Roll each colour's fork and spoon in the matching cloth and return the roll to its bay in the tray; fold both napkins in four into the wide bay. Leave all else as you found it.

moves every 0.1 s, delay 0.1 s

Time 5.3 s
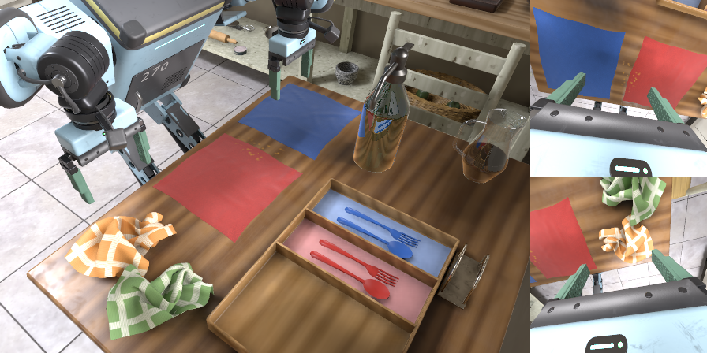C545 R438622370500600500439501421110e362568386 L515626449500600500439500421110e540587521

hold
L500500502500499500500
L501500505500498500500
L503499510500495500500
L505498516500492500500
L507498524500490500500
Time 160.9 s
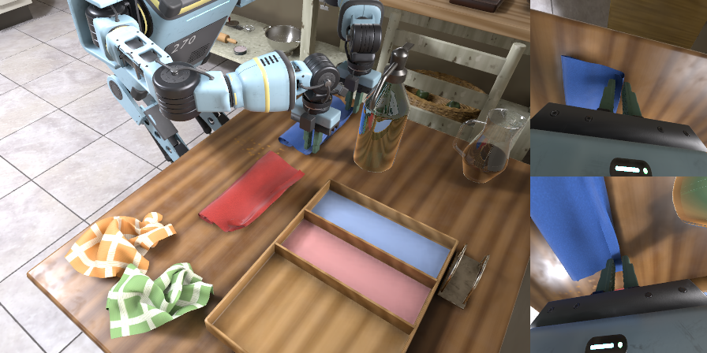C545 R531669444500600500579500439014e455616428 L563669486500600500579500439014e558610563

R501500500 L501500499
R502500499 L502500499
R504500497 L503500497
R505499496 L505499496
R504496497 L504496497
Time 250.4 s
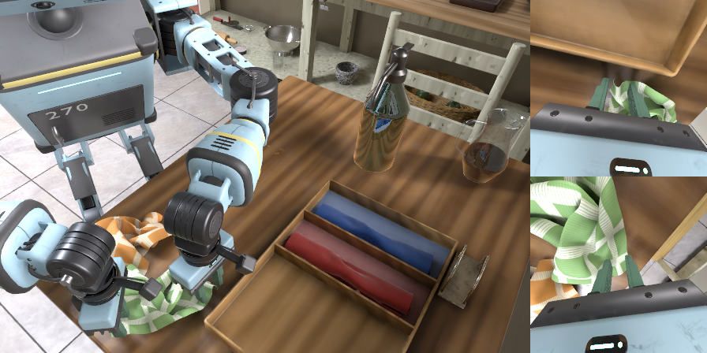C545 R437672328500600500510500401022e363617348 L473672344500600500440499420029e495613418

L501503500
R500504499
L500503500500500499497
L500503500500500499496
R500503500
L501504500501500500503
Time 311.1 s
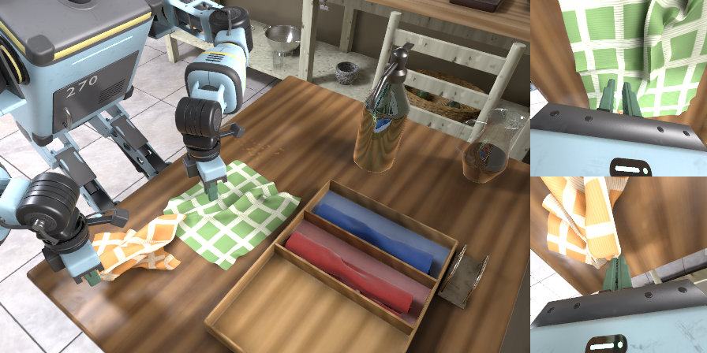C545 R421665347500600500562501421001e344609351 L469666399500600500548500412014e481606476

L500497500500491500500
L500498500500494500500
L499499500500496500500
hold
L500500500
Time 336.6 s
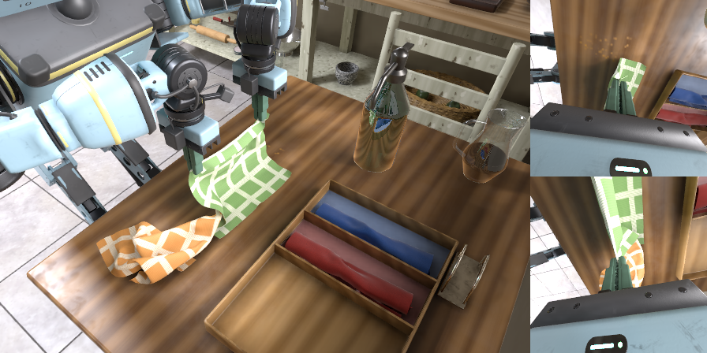C545 R465638392500600500580500439002e401591351 L497638434500600500580500440002e508590509

R488518509e496506495 L488518509
R490519508e497506497 L490518508
R497519503498500498500e498506498 L496518502498500498500
R504518496496500495500 L505518497497500496500
R511515491495500493500e500512498 L512516491495500493500
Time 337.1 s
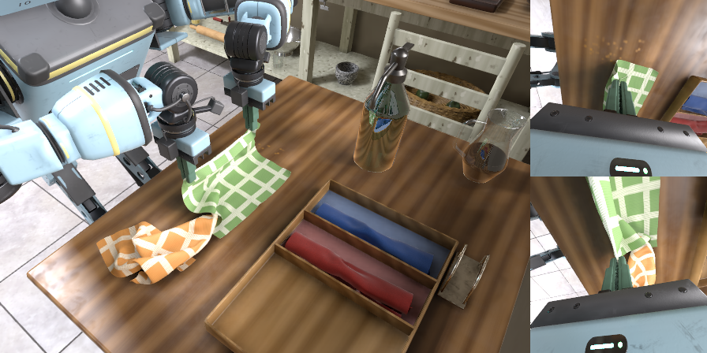C545 R461648395502600498579497439002e400595349 L492648437502600498580497439002e509594513

R516515488494499492500e501511499 L516515488493500491500
R517516487494499492500 L517515487493500491500
R516517488494500492500 L516517489494500492500
R514518489494500492500 L514518489494500492500
R512517490494500492500 L512518490494500492500
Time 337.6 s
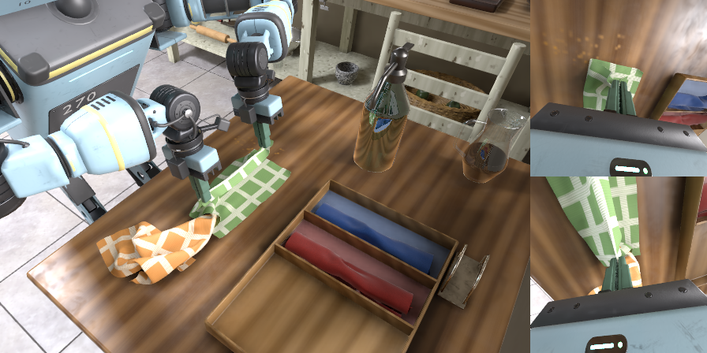C545 R469657389517598487578479441002e400600348 L501657431517598487578479441002e510598513

R510515492495500493500 L510516492495500494500
R507513494496500495500 L508512495496500495500
R505509496497500497500 L505509497497500496500
R503505498498500498500 L502505498
L501502499499500499500
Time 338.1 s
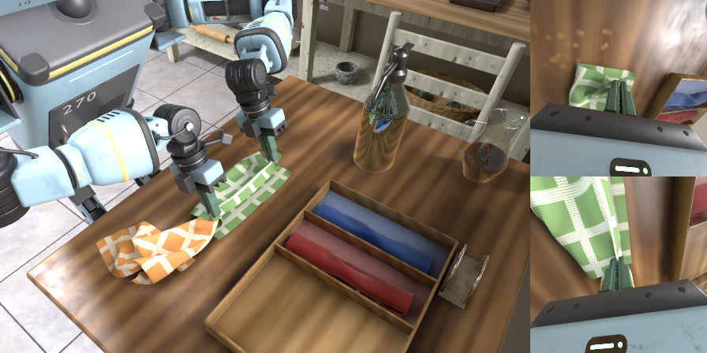C545 R474664386526594480575467443002e400604348 L505664427527594480575467443002e510603512

R500501500
hold
hold
R498499501 L499498501
R497497502501500501500 L498497502501500501500
R495494504502500502500 L495494504502500502500
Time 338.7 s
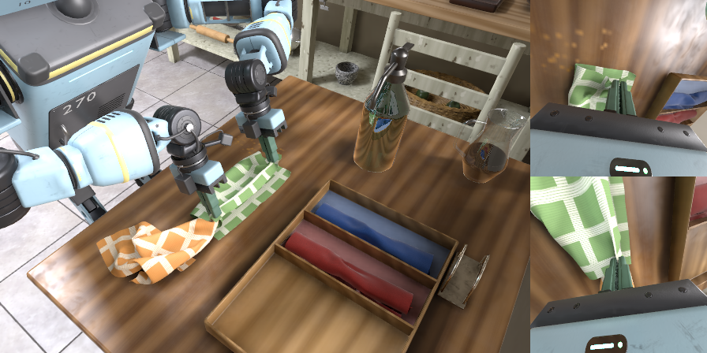C545 R474664386527594480575467443002e400604348 L505664427527594480575466443002e510603513

R493491506502500503500 L492491505502500503500
R490487508503500504500 L490487507503500504500
R488485509504500504500 L488485509504500505500e499487502
R486486510504500505500 L485486511504500506500e499489503
R484487513504500506500e500492501 L484487512505500506500
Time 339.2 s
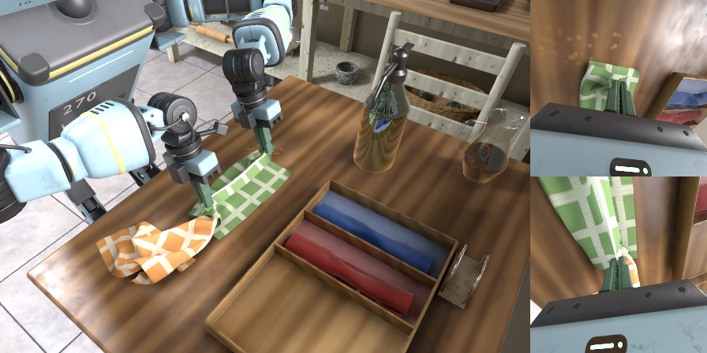C545 R469659389521597484577474442002e399602347 L500659431521596484577474442002e510599514

R483488514505500507500e500492501 L483488513505500506500
R482489514505500507500e499494500 L482489514505500507500
R481492514505500507500e499496500 L481492514505500507500
R482493515505500506500 L481493514505500506500
R481497514504501505500 L481497515504500505500
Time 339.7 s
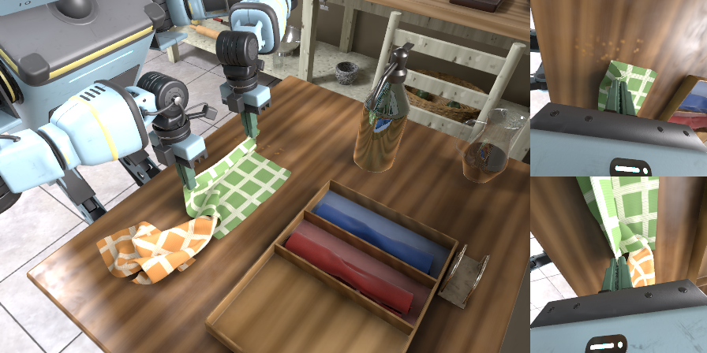C545 R459653397509599493579489440002e398598347 L491652438509599493579488440002e509596516

R481500515503500505500 L481500515503500504500
R481502515503500504500 L480502514503500504500
R481502515503500504500 L480502514503500504500
R481503514 L482502514502500503500
R483503513501500501500 L483503513
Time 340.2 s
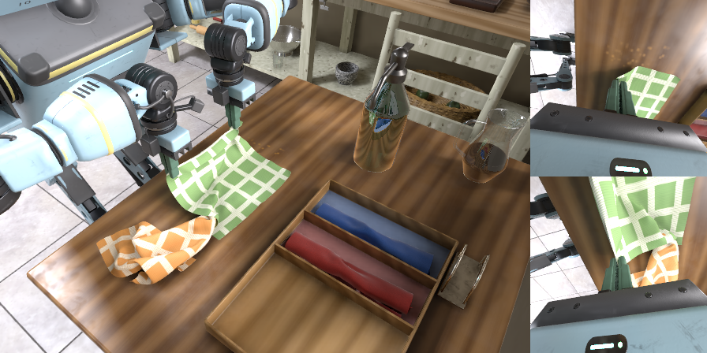C545 R449652405500600499580499440002e398599347 L480652446501600499580499439002e509596518

R486503511 L486504511
R489503508e499496500 L489503508
R493502506e500498500 L493502505
R496501504 L495501503
L498501502
